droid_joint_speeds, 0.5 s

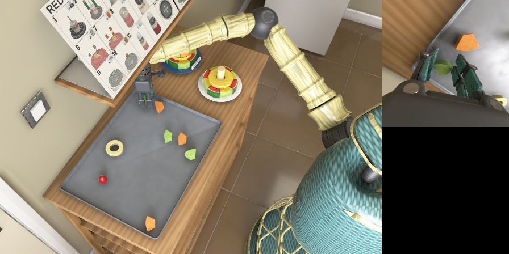R joints 122 38 63 83 -65 -88 26, 841 -249 898, -1 -1 -100, -21 98 -1, 43. Torso joints 380. Camera 481 570 2036, 11 -53 -84, -97 -22 1

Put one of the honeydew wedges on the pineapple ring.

[0.13, 0.12, -0.03, 0.28, -0.29, 0.32, 0.18, 0.64, 0.000]
